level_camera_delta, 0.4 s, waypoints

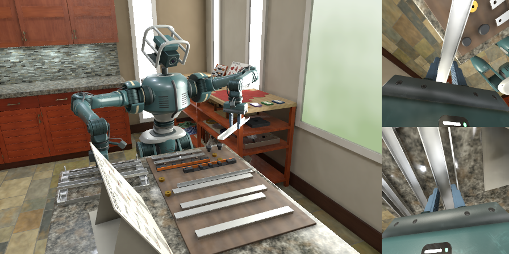R -360 542 990, -2 100 0, 32 0 -95, 29. L 207 477 1361, 0 100 0, -86 0 52, 29. Base. Camera 1524, -1 33 94, 100 3 0

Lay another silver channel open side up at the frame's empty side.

R494521498500500500472 L500500500500500500471 B500500500
